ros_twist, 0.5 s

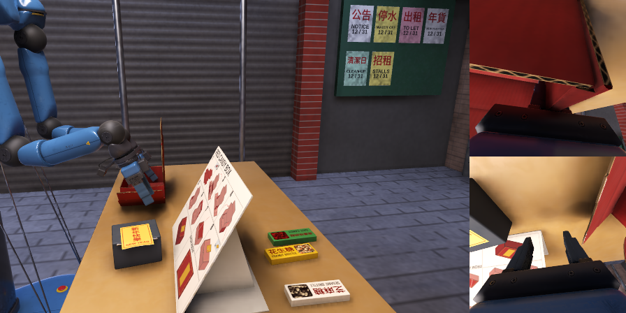R 534 -325 107, 41 1 -91, -3 100 0, 60. L 533 108 28, 56 1 -83, -1 100 0, 13. Base. Camera 607 -1351 502, 19 95 -26, 98 -19 1

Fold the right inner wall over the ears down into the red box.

right_twist: {linear: {x: -0.016, y: 0.091, z: -0.011}, angular: {x: 0.00, y: 0.00, z: -0.03}}
right_gripper: {position: 0.060}
left_twist: {linear: {x: 0.000, y: 0.000, z: 0.000}, angular: {x: 0.00, y: 0.00, z: 0.00}}
left_gripper: {position: 0.000}
cmd_vel: {linear: {x: 0.000, y: 0.000}, angular: {z: -0.002}}
